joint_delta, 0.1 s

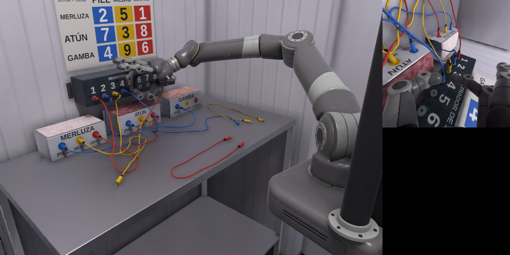R joints 38 64 75 77 -12 51 -102, 772 238 177, 23 88 -41, -12 44 89, 17, tips 0 -21 158, 30 116 164, 0 19 160, -30 115 164. Torso joints 681. Base. Camera -266 682 475, 76 -52 -39, -58 -82 -2

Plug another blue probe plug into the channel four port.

R517414491558479479548499t500500500i500507494m500501501r500508495 B500500500
